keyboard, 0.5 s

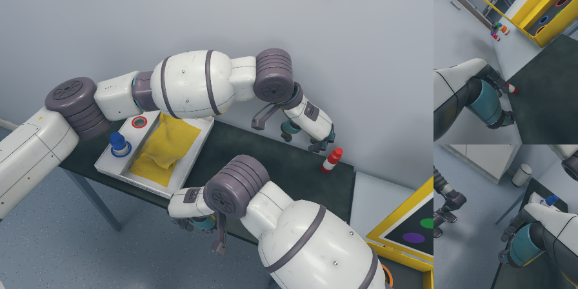R -15 683 211, 19 98 -8, -91 21 37, 21, tips 21 37 153, 30 79 155, 6 79 155. L 254 627 428, 9 97 22, -94 1 34, 46, tips 21 -25 153, 30 -91 155, 5 -92 155. Base. Camera 777, 4 84 55, 100 -4 0

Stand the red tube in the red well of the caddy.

L> d95 f5 s7 i3 e2 x1
